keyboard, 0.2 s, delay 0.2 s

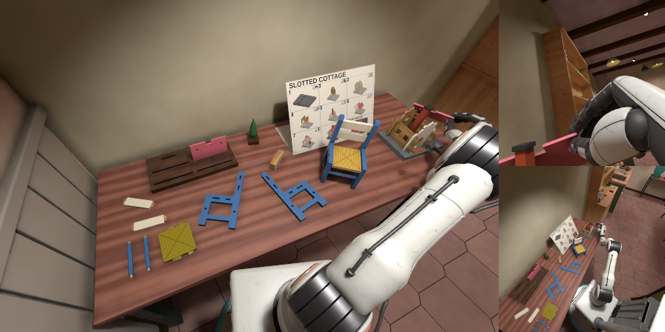R 762 538 653, 23 26 94, 72 -69 1, 0, tips 21 57 176, 34 76 178, 9 77 177, -14 61 79, -31 59 72. Base. Camera 727, 0 78 63, 100 0 0

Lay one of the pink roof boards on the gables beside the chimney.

> thumb 1 0 0 index 0 -1 -1 middle 1 0 1
